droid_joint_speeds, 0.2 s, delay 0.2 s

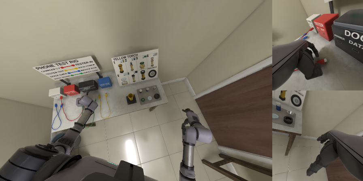R joints -18 15 121 10 -65 9, 383 -325 132, 0 0 -100, 100 0 0, 96, tips 15 -12 123, 26 105 124, 5 106 125, -16 106 122, -40 102 103. L joints -16 24 84 -15 -75 124, 287 557 15, 18 7 -98, 34 -94 -1, 11, tips 15 -28 108, 22 -65 110, 5 -43 74, -11 -40 66, -27 -38 59. Torso joints 589. Base. Head 17 69. Camera 214 17 876, 35 11 -93, 30 -96 0

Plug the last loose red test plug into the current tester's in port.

[-0.01, 0.01, 0.00, 0.00, 0.00, 0.01, 0.00, 0.000, 0.000, 0.000, 0.000, 0.000, 0.000, 0.000, 0.000, 0.000, 0.000, 0.000, 0.000, 0.000, 0.000, 0.000, 0.02, -0.04, -0.09, -0.04, 0.07, 0.02, 0.89, 0.000, 0.000, 0.000, 0.000, 0.000, 0.000, 0.000, 0.000, 0.000, 0.000, 0.000, 0.000, 0.000, 0.000, 0.000, 0.000, 0.000, 0.000, 0.00, 0.00, 0.00]
